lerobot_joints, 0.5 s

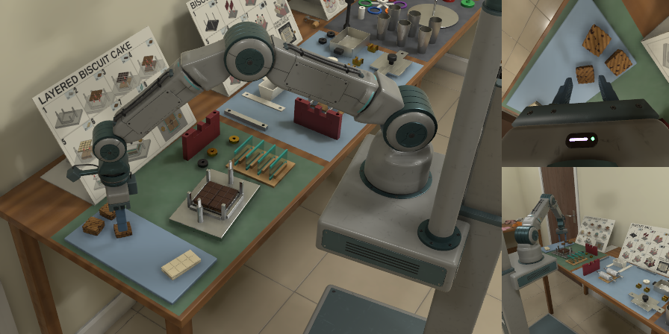R joints -26 58 7 72 -8 50 -5, 610 320 856, 0 0 -100, 64 -77 0, 50. Torso joints 555. Base. Camera -145 1244 1982, 32 -70 -64, -91 -42 1
{"j1.pos": -26.2, "j2.pos": 58.2, "j3.pos": 7.1, "j4.pos": 71.7, "j5.pos": -7.6, "j6.pos": 50.4, "j7.pos": -4.9, "grip.pos": 45, "t1.pos": 554.7, "forward.pos": 0.0, "left.pos": 0.0, "turn_left.pos": 0.0}

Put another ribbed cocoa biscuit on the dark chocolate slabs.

{"j1.pos": -26.1, "j2.pos": 59.7, "j3.pos": 7.3, "j4.pos": 71.5, "j5.pos": -8.1, "j6.pos": 49.1, "j7.pos": -6.1, "grip.pos": 45, "t1.pos": 554.7, "forward.pos": 0.1, "left.pos": 0.0, "turn_left.pos": 0.0}
